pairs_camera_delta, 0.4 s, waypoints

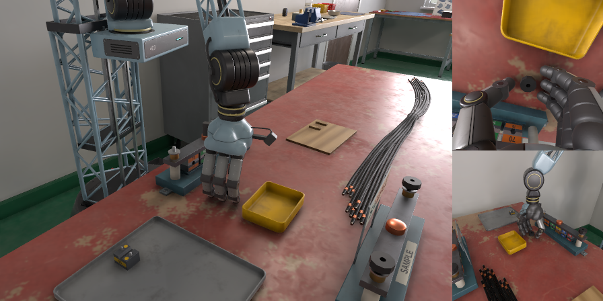R 5 82 818, -4 89 45, -33 42 -85, 51, tips 0 -38 175, 30 32 178, 0 37 178, -30 32 178. Camera 477, 3 -88 -47

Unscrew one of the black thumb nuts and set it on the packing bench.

position x=+2 y=-30 z=-7 rotation rx=-0.7 ry=+2.9 rz=+1.8 grip=-11 thumb thumb_x=+0 thumb_y=+11 thumb_z=-1 index index_x=+0 index_y=-5 index_z=-1 middle middle_x=+0 middle_y=-7 middle_z=-1 ring ring_x=+0 ring_y=-5 ring_z=-1
